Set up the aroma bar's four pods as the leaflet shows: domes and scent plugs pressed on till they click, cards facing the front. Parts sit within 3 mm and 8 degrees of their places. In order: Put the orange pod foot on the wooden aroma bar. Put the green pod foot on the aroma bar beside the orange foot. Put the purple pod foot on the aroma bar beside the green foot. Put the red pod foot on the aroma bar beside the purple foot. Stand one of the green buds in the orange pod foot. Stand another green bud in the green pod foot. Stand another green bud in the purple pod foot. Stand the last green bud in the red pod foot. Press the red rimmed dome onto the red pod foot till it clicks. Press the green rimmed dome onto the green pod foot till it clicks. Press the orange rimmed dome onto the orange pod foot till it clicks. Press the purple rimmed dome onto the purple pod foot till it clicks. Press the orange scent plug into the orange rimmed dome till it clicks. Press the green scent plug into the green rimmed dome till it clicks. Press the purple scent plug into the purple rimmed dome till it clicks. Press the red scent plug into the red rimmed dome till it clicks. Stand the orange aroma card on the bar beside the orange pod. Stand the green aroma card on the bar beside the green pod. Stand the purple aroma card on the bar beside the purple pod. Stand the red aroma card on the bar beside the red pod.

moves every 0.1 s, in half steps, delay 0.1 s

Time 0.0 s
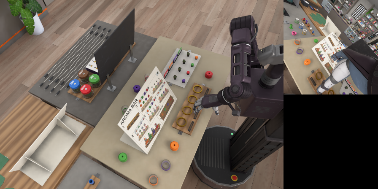C557 R556716361500600500402500518081t513490603i518589604m503590605r489590602l476588586e591649420

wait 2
Ri501500500r500491501l500498501
Rm501500500r500464495l502480506
Ri502500500m502500500r502446473l505455497
Rr502456456l506448473
Rl503467461
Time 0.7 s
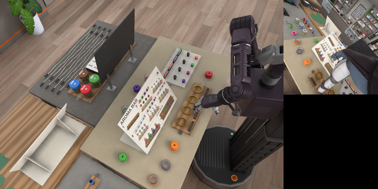C557 R556716361500600500402500518081t513490603i519589604m504590605r489553596l478566591e591649420

Rl502489470
Rl500500486
Rr500501496l501500496
R501502498498500499500r500500498
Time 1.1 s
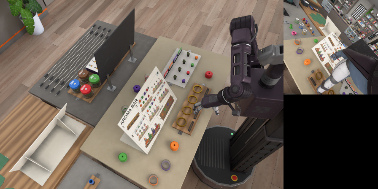C557 R556716361500600500402500518081t513489603i520589604m505590605r491533559l482532553e591649420

R506508492492504494500r500500498l500500499
R516518481480512482500r500500499e488506503
R524528467466520469500e480510506
R533534454452530455500l500501499e471516511
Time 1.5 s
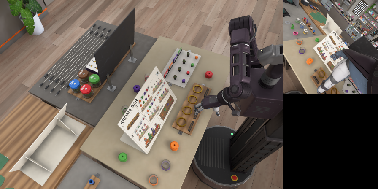C557 R558717359506600493402507521081t513489603i520589604m505590605r491533557l482532551e590650420

R541532442441542443500r500501499e462524515
R545522428433558431500e454530518
R543504418428574418500e449536520
R529486410425588405500e443542522
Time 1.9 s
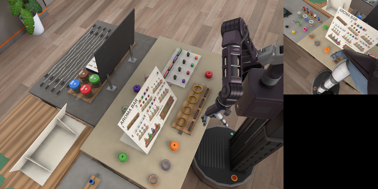C557 R567723346533581451423553536081t513489603i520589604m505590605r491534556l482533550e582654422

R507468410426602390500e440550525
R474456419430614376500e439558526
R438456435439622367500e441564527
R403470457446626357500e442570526
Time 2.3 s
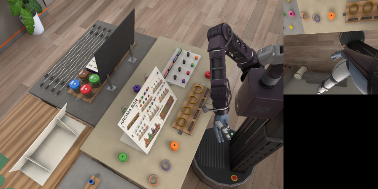C557 R569716327517520403509597521081t513489603i520589604m505590605r491534556l482533550e571663426

R376496481452628349500
R362530508460628346500
R366566532466626347500
R384598554474622353500
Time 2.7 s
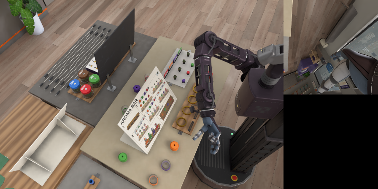C557 R543714322441513421577538449081t513489603i520589604m505590605r491534556l482533550e560678431

R410624568480616360500
R442634572486608374500
R472636573494602387500
R496626569500590401500
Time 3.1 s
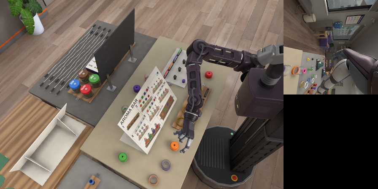C557 R523739336439574471513474404081t513489603i520589604m505590605r491534556l482533550e553693434

R513608561503576418500
R523586550507562435500
R524564538507548452500
R520540523506530469500
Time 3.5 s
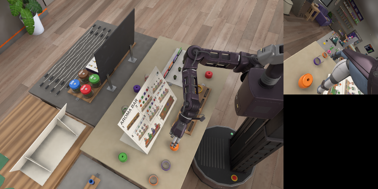C557 R526763349485599496448489416081t513489603i520589604m505590605r491534556l482533550e551704436

R513520510503514484500
hold
hold
hold
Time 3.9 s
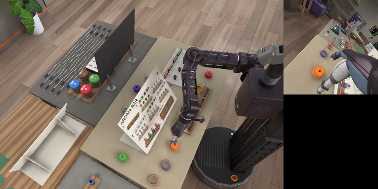C557 R529768353500600500435500424081t513489603i520589604m505590605r491534556l482533550e550706436

hold
hold
hold
R504498497
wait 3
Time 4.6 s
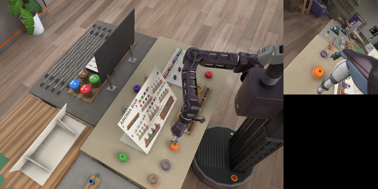C557 R529768353500600500435500424081t513489603i520589604m505590605r491534556l482533550e550706436

R497522496500504500500t500510501i500487501m500489500
R492546494500506500500t500512501m500488500
R486572491502508501500t500507501i500494500m500488500
R485582491502508501500t500505500i500497500m500495500
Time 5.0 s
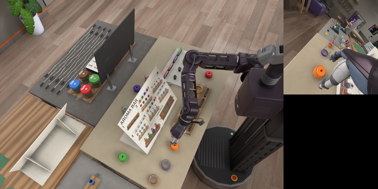C557 R528774352500600500433500425067t513499605i520577605m505579605r491534556l482533550e550710435

R489572490500506500500t500505500i500497500e498566486
R494550495500504500500t501519500i500490500m500493499r500500498l501500499e502562496
R498526499t500507500i500497500m500496499r500500499l501500500
R500510500t500497500i500502500m500501500r500500501
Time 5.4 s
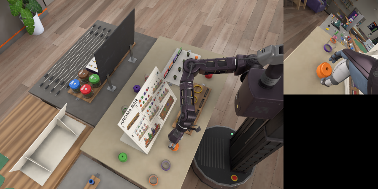C557 R525787351501600500430501428050t513510605i520571605m505573605r491534555l482533549e549722432

Rr500500501
hold
hold
hold
R495510497t500503500i500497500m500497500e502518501
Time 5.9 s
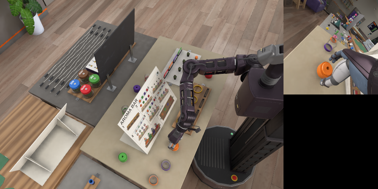C557 R525788351500600500430500428059t513503605i520575605m505576605r492534556l482533550e549724432

R489522495t500511500i500495500m500494500r500500499e504538500
R491528496t500503500i500497500m500497500r501500500e504538495
R497528496t501515499i500492500m500492499r500500499l500500499
R501518498t500497500i500501500m500501500r500500501l500500501
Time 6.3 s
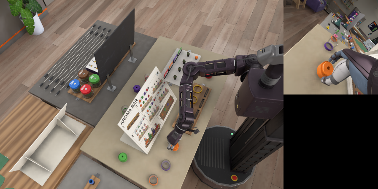C557 R524792350500600500430501428049t513510605i520571605m505571605r492534555l482533550e550730432

Rl500500501
Rt499494500l500500501
Rt500503500i500496500m500495501
Rt500503500m500495500r500500499
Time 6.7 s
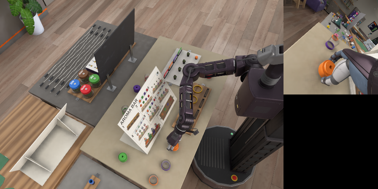C557 R524794350500600500430500428052t513508605i520572605m505572605r492534556l482533550e550731431

Rm500495500
Rt500500499i500500499m500499500
Rt501519497i499492499m500491498r500500499l500500498
Rt503537489i499483497m500483494r500500497
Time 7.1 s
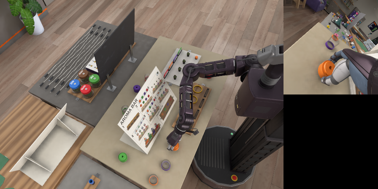C557 R524794350500600500430500428047t513509605i520568605m505568606r492534555l482533550e550731431

Rt504545482i498477495m499477491l501500498
Rt503538487i498480496m499480493l501500498
Rt503533490i498481497m500481495r500500498
Rt502526493i499485498m501485496r500500498l500500498
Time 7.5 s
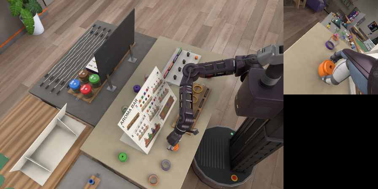C557 R524794350500600500430500428042t513513604i520568605m504567605r492534553l483533548e550731431

Rt501519497i499489499m500489498r500500498l500500498
Rt501514498i499492499m500491498r500500498
R504486502t500509499i499495500m500494499r500500498l500500498
R506466510t500507499i500496500m500495499r500501498
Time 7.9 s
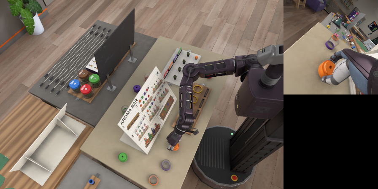C557 R524794350500600500430500428043t513511605i520567605m505567605r492534550l482533546e550731431

R511452527500508500500t500506500i500497500m500496500l500501499
R520454551500522500500t501511499i500495499m500494499
R530464572500532500500t501517498i499492499m500492498r499501500
R536474583500536500500t502524496i499489499m500488497r499501499l500501499e513484566
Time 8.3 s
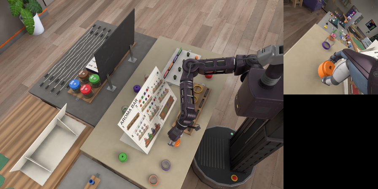C557 R526786356500600500426500433045t512510605i520567605m505567606r492535549l482534544e550727438

R538480589500538500500t502524495
R537480590503538499500t502522496r500501499e518478564
R537486586503538499500t502520496i499490498m500490497r500501499e516458552
R533498580503536499500t501517498i499491499m500490498l500500499e513446539
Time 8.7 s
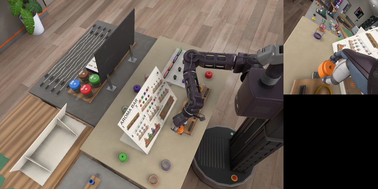C557 R532781374500600500411500455043t513511605i520567606m505566606r491535548l482535543e554724452

R525514560500528500500t501515498i499492499m500492498e509458522
R516530536501516498500t501514498i499494499e504486511
R507530512t501513498m499493498e499504502
R503518504t501512499m500494499
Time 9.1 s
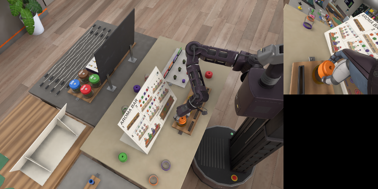C557 R537783387500600500404500473044t513510605i520567605m506566605r491536547l481535543e556717458

Rt501514498m500493498
R501500498t502518497i499492499m500492498
Rt502520497m500491498
Ri499491499
